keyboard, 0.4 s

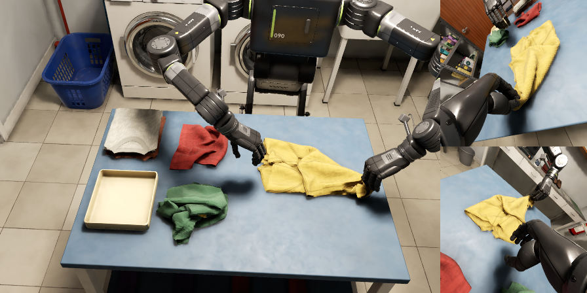R 95 930 842, 0 100 0, 100 0 -7, 35, tips 15 22 124, 21 72 125, 4 71 125, -12 72 122, -28 74 109. L 475 967 776, 0 100 0, 99 0 15, 0, tips 15 -42 125, 22 -54 126, 5 -51 125, -13 -47 122, -28 -49 109. Base. Camera 1034, 1 73 69, 100 -2 0

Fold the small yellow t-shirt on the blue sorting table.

R> d2 f1 s1 x2 thumb 0 3 0 index 0 -2 0 middle 0 -3 0 ring 0 -3 0 little 0 -3 0 L> a1 w1
